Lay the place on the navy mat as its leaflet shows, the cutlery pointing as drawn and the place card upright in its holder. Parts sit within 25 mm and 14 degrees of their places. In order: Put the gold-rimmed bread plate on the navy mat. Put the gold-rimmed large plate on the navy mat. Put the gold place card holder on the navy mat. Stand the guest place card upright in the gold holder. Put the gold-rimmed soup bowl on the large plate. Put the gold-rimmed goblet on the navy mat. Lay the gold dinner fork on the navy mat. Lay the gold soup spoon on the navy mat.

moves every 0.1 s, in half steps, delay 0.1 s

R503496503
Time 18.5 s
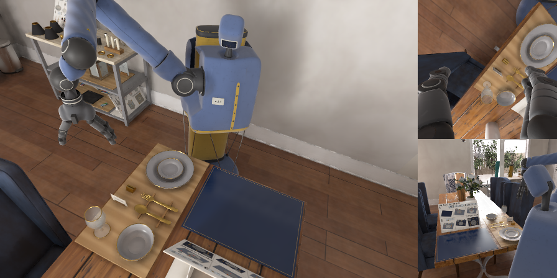C544 R401669411500600500598500518152t500408677i515590678m485590678e386567521

hold
R501490502e495498497
R501482502e495490497
R502476501e495484497
R503472503e495478497
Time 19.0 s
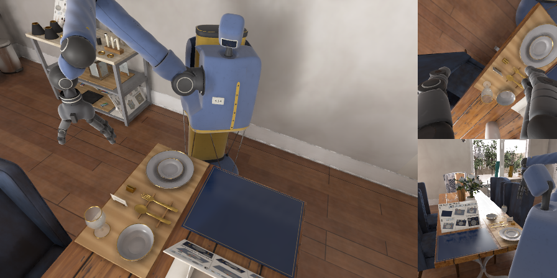C544 R401667411500600500598500518152t500408677i515590678m485590678e386566521

R501466504e495472497
R501458502e497466497
R502452501e499462496
R503448503e499460498
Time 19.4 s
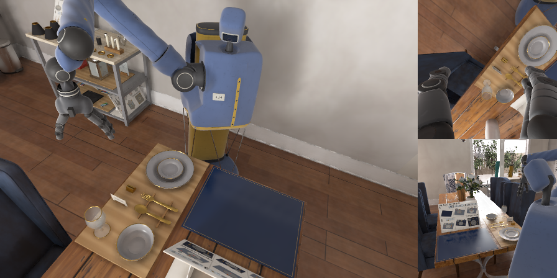C544 R401660411500600500598500518152t500408677i515590678m485590678e386559521

R503448503e499460498
R502452501e499462498
R502460501e497466497
R503462503e495466497
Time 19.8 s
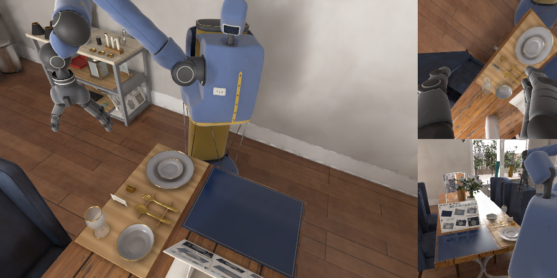C544 R401650411500600500598500518152t500408677i515590678m485590678e387549521

R501460504e495466497
R501456504e495464497
R502454501e495462497
R502454501e497462497
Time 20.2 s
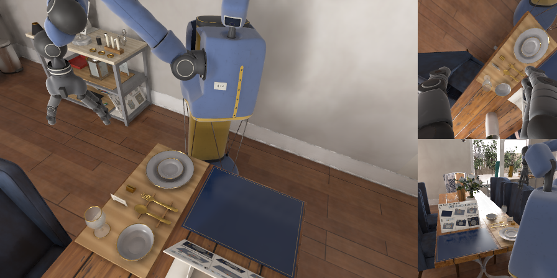C544 R401641412500600500598500518152t500408677i515590678m485590678e387540521

R503456503e497464497
R503458503e495466497
R503460503e495466497
R502460501e495466497
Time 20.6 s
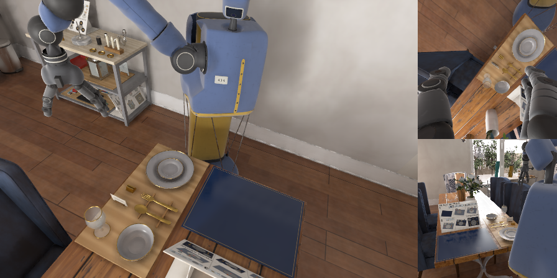C544 R401632411500600500598500518152t500408677i515590678m485590678e387532521

R502458501e495466497
R501458504e495466497
R501458504e495464497
R503454503e497462497
